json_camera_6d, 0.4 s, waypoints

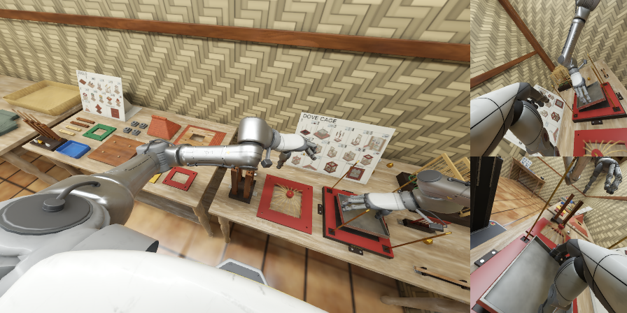R 536 241 665, -5 63 78, -95 -28 16, 104, tips 8 -14 131, 26 121 131, 4 121 133, -11 113 131. L 220 19 567, 34 55 76, -92 36 15, 104, tips 9 10 133, 25 -112 135, 6 -113 135, -11 -113 131. Base. Camera 740, 0 -64 -77
{"right": {"position": [0.536, 0.241, 0.665], "rotation": [-0.322, 0.724, -0.610, -0.945, -0.282, 0.164], "gripper": 0.104, "thumb": [0.008, -0.014, 0.131], "index": [0.026, 0.121, 0.131], "middle": [0.004, 0.121, 0.133], "ring": [-0.011, 0.113, 0.131]}, "left": {"position": [0.220, 0.019, 0.567], "rotation": [0.194, 0.751, -0.632, -0.921, 0.361, 0.146], "gripper": 0.104, "thumb": [0.009, 0.010, 0.133], "index": [0.025, -0.112, 0.135], "middle": [0.006, -0.113, 0.135], "ring": [-0.011, -0.113, 0.131]}, "base": [0.000, 0.000, 0.000]}

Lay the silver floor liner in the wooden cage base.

{"right": {"position": [0.535, 0.246, 0.673], "rotation": [-0.314, 0.731, -0.606, -0.948, -0.278, 0.156], "gripper": 0.104, "thumb": [0.006, -0.035, 0.120], "index": [0.027, 0.133, 0.126], "middle": [0.004, 0.133, 0.129], "ring": [-0.011, 0.113, 0.131]}, "left": {"position": [0.220, 0.019, 0.567], "rotation": [0.194, 0.751, -0.631, -0.921, 0.361, 0.146], "gripper": 0.104, "thumb": [0.009, 0.010, 0.133], "index": [0.025, -0.112, 0.135], "middle": [0.007, -0.113, 0.135], "ring": [-0.011, -0.113, 0.131]}, "base": [0.000, 0.000, 0.000]}
